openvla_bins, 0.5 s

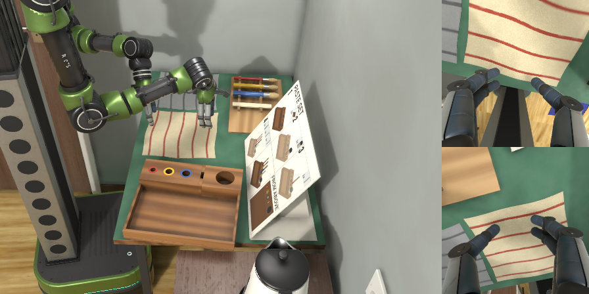R -41 -100 1507, 7 76 65, -21 65 -73, 51, tips 0 -35 145, 12 34 147, -12 34 147. L -243 -110 1506, 7 72 69, 14 68 -72, 52, tips 0 35 145, 12 -34 147, -12 -34 147. Base. Camera 1017, 3 -74 -67

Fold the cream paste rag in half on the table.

131 161 154 132 117 144 105 128 128 128 128 128 128 128 128 128 127 159 156 126 118 142 106 128 128 128 128 128 128 128 128 128 128 128 128
